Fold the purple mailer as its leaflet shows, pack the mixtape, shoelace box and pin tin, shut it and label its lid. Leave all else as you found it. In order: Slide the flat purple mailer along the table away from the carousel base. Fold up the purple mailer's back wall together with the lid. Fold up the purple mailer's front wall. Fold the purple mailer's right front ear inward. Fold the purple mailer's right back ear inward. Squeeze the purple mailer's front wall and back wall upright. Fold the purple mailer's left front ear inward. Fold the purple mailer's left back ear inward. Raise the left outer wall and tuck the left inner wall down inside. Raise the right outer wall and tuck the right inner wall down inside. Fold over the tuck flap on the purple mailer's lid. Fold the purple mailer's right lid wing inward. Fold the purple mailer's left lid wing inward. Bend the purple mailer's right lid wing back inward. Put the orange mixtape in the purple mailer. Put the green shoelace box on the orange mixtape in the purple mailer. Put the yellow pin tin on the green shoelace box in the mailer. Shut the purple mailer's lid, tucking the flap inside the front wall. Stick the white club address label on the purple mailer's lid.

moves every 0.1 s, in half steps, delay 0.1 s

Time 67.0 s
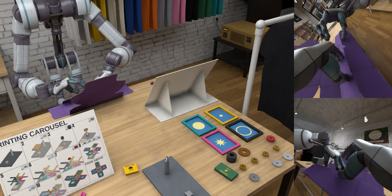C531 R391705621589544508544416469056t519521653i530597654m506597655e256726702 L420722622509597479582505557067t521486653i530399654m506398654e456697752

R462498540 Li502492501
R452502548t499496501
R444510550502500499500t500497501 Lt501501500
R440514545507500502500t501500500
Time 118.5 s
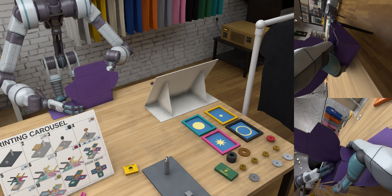C531 R384717608583501556555520419119t521478644i530644643m508648641e240714676 L432720627539573443585496553004t522450650i529426653m506426653e447708776

Ri499497501 L496520501483500491500m500507497
L496522499485500490500e474516533
L496522499487500491500e475516528
L496524499489500493500e479512527
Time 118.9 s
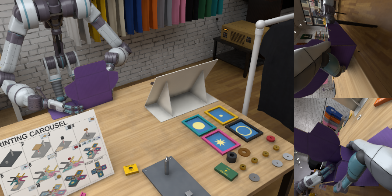C531 R384717608583500556555520419119t521478644i530644642m508649641e240714676 L431720628543563435584497554004t520451650i529426653m506426653e443710782

L498528499489502493500i500511496m500506498e483510526
Rm498496502 L498532499487502491500
L498536499489502491500
Rm497496502
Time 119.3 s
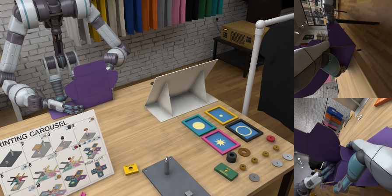C531 R383717608583500556555518419119t520478644i530644642m509649641e241714677 L431720628545560434584497555004t519451651i529427652m506427653e441711783

hold
hold
Rt501502501m496496502
L499536498487504491500
Rm496495502
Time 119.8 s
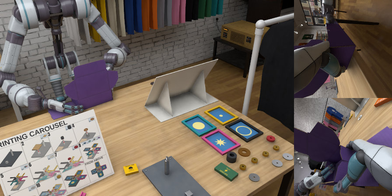C531 R383717608583500556555519419119t521478644i530644642m508649642e241714677 L431720628545561435584497555004t519451651i529427652m506427653e441711783

Rt501501501
L501532496494504495500t503489497i501506499m500503499
L502524493505504503500t500499500i500501500m500501500
Ri498496502 L503512491515504508500t501500500i500499500m500499500
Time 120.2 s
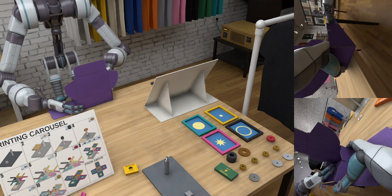C531 R383717608583500556555519419119t521478645i530644642m508649642e241714677 L431721628544562436584497555004t518451651i529427653m506427653e442711782

L505498490520504513500t501500500
Rt500501500i499496502 L505490490521502515500t504496500i501500501m500501500
Rt499501500 L503488491519500513500t504487497i501507499m501505499
L502492493513500509500t504478492i500514495m501508497
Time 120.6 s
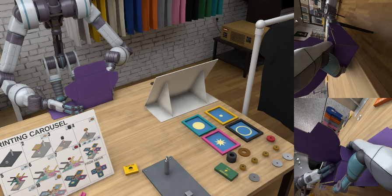C531 R383717608583500556555520419119t521477645i529644643m507648642e240714676 L431720627536577447585496553007t520453652i529425654m505426654e448707772

hold
Rm498496501 L499502498500500500500t501479491i500514495m500508497
L500504500498500499500
L499506498496500499500
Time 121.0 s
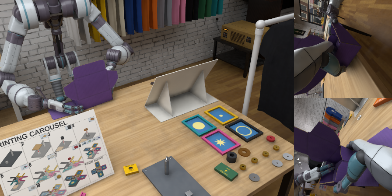C531 R383717608583500556555520419119t520477644i529644643m507648642e240714677 L431719627535579450585496553004t521451651i530427653m506427653e449706771

Rt501502500i500497501 L499506498496500499500
L499506498496500499500
L500508500495500497500
Rt501502501 L498512501492500494500
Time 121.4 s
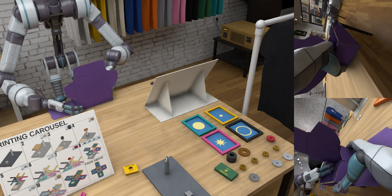C531 R383717608583500556555520419119t521478644i529643643m507648642e240714677 L431719627535577447585497553004t521451651i530427653m506427654e448707773

Ri500497501m499496500 L496516501486500489500
L497516503482500489500t500479492e475518536
Ri500497501 L497516503482500489500
L496516501484500488500
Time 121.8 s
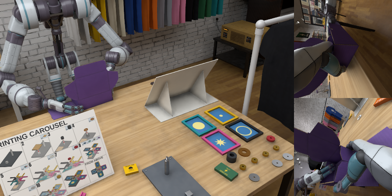C531 R383717608583500556555520419119t521478644i530644643m508648641e240714676 L431721627540568439585497553004t520452652i530428653m506427654e444710780

Rt500502501m498496501 L498518501484500488500
L498522501486500489500
L500528500486502489500t504478491i499512496
L500532500486502489500
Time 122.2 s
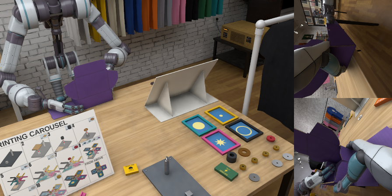C531 R383717608583500556556518419119t520478645i531643643m509648641e241714677 L431720627545561434584497554004t520452652i530428653m506428654e442711783

Rm496496501 L502534499
Rm495496502
Ri498497501 L501534498
Rt502502501
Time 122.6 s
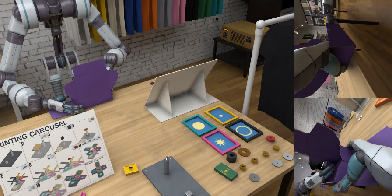C531 R383717608583500556555518419119t521478645i531643643m509648641e241714677 L431721628545561435584497555004t519452652i529428653m506428654e441711783

hold
Rm495496502
L502534499
L502536499
L502538499485504490500
Rt501503501i498498501m495495501 L502540499
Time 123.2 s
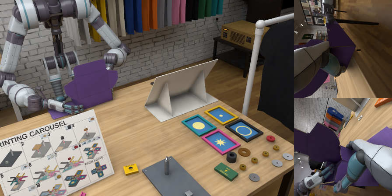C531 R383717608583500556555518419119t521478645i530643643m508649642e241715677 L431721628545561435584497555004t519452652i529429653m506428654e441711783

Ri498498502 L502542499
hold
hold
hold
L503532495497506497500t503487496i500506498m500504499
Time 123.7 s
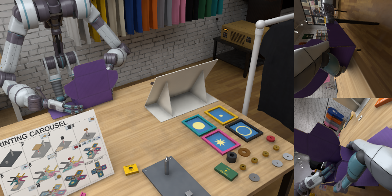C531 R383717608583500556555517419119t521478645i529644643m508648642e241715677 L431721628545561435583497555004t519452652i529429653m506428654e441711783

Ri499496501 L505522494510506505500t500499500i500501500m500501500e513492488
L506508492515504510500t501500500i500499500m500499500e519486473
Ri500496501 L506496492520502513500t504498500i501498501m501500500e525482464
Rt500502501 L506490492521502515500t504487497i501505499m500504499
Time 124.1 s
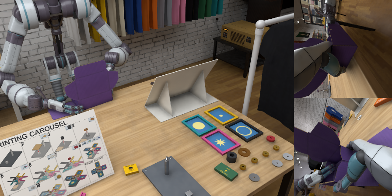C531 R383717608583501556555519419119t522479645i529644643m507648642e240714676 L431721627538574445584496554007t519454652i529426654m506427654e446709775

Ri500496501 L504488493518502511500t504478492i500513495m500508497
L503494495t503476490i500515494m500509496
Ri501496501m498496502 Li500515494m501510496
L499506498498500501500t502477491
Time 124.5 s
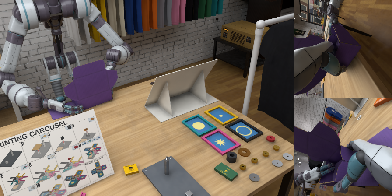C531 R383717608583500556555520419119t521479645i529644642m506648642e240714677 L431719627534580450585496552003t521451652i530428654m505427654e449706770

L500506500498500499500
Rt501502500 L500506500498500499500
L501506498497500497500
Ri501497502m498496501 L499508498495500497500
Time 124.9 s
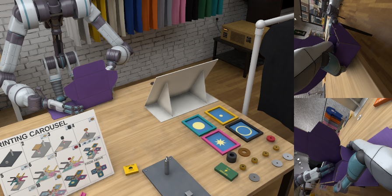C531 R383717608583500556555520419119t521479644i529643642m507648642e240714677 L431719627535578448585496552003t521452652i530428654m506428654e448707772

L500512500493500496500
Rm499496501 L499516502489500493500
Rt500502501 L497518503485500490500
L497516503482500489500
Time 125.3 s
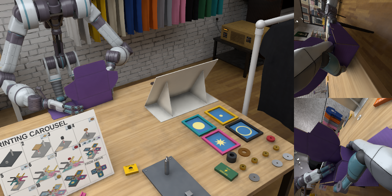C531 R384717608583500556555520419119t521479644i530644643m508648642e240714677 L431720627538573443585497553003t521452652i530428653m506428654e447708775

L499516502482500489500
L499520502484500488500t501476491
L498524501486500489500
L500532500486500489500t504475490i499513495m500508496
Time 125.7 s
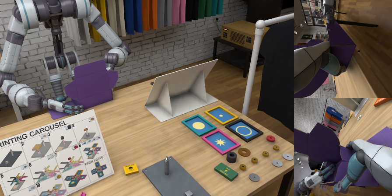C531 R383717608583500556555519419119t520479644i531643643m508648642e241714677 L431721627544562435584497554004t520453653i530429653m506428654e443710782

Rt501503501m497496501 L500538500486502489500
Ri499497501 L502542499e478512532
L502542499489504491500e480512531
Rt502503502m496496501 Le484510532
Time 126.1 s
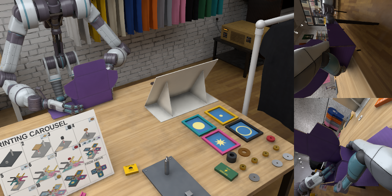C531 R383717608583500556555518419119t521479644i531644643m509648642e242714677 L431721628545561435584497555004t519453653i530429653m506429654e441711783

L503542497487504491500
Ri498497501m495495501
Rt501503501
Rt501502500i498498500m495497500 L502538499
L503526497494504495500
